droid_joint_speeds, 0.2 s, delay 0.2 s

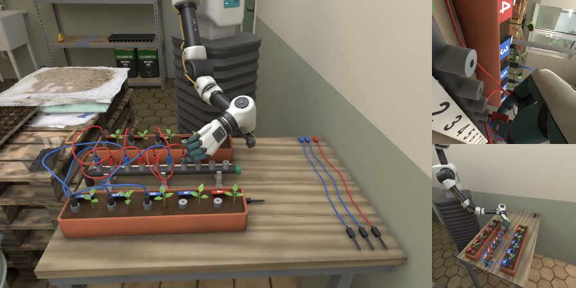R joints 20 9 60 -59 -86 33, 410 -476 97, -60 -60 -53, 68 -73 6, 0, tips 14 36 124, 16 58 125, 6 45 63, -10 43 56, -22 42 51. Torso joints 439. Base. Camera 1002 -859 586, -65 54 -53, 64 77 1

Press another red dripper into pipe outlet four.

[-0.01, 0.00, 0.09, -0.02, -0.02, -0.03, 1.00, 0.000, 0.000, 0.000, 0.000, 0.000, 0.000, 0.000, 0.000, 0.000, 0.000, 0.000, 0.000, 0.000, 0.000, 0.000, 0.000, 0.000, 0.000, 0.00]
